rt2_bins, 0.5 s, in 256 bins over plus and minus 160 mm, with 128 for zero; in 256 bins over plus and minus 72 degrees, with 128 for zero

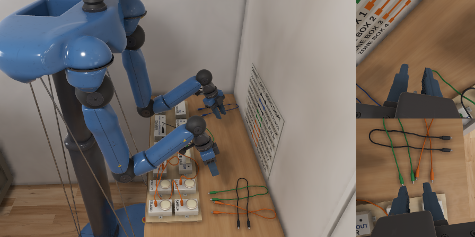R 466 -106 184, 37 -5 -93, 23 -96 14, 25. L 485 268 194, 42 3 -91, -62 -73 -31, 25. Base. Camera 428 -948 1059, -10 80 -60, 99 13 1

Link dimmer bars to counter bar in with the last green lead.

0 137 144 103 70 127 130 187 128 128 128 128 128 128 187 128 128 128
